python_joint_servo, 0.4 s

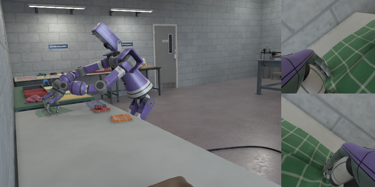R joints 100 32 -92 65 50 -44 52, 691 -180 815, 4 1 -100, 100 0 4, 0, tips 18 49 120, 23 58 126, 4 51 124, -12 48 121. L joints 77 2 -40 59 9 -68 35, 677 26 816, 1 1 -100, -100 0 -1, 33, tips 15 -20 124, 21 -68 125, 4 -68 125, -13 -68 122. Torso joints 412. Base. Camera 905 1916 1257, -47 -86 -18, -87 48 -5
right.servo_j([1.751, 0.550, -1.604, 1.134, 0.869, -0.771, 0.909])
right.gripper.move(0.000)
right.move_thumb(0.018, 0.049, 0.120)
right.move_index(0.023, 0.058, 0.126)
right.move_middle(0.004, 0.051, 0.124)
right.move_ring(-0.012, 0.048, 0.121)
left.servo_j([1.349, 0.028, -0.695, 1.032, 0.164, -1.189, 0.616])
left.gripper.move(0.033)
left.move_thumb(0.015, -0.020, 0.124)
left.move_index(0.021, -0.068, 0.125)
left.move_middle(0.004, -0.068, 0.125)
left.move_ring(-0.013, -0.068, 0.122)
torso.move(0.412)
base.move(0.000, 0.000, 0.000)

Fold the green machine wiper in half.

right.servo_j([1.743, 0.543, -1.608, 1.118, 0.874, -0.766, 0.901])
right.move_thumb(0.020, 0.070, 0.108)
right.move_index(0.019, 0.034, 0.115)
right.move_middle(0.005, 0.044, 0.120)
left.servo_j([1.336, 0.035, -0.696, 1.066, 0.160, -1.208, 0.622])
left.gripper.move(0.044)
left.move_thumb(0.015, -0.017, 0.125)
left.move_index(0.021, -0.076, 0.125)
left.move_middle(0.004, -0.076, 0.125)
left.move_ring(-0.013, -0.076, 0.122)
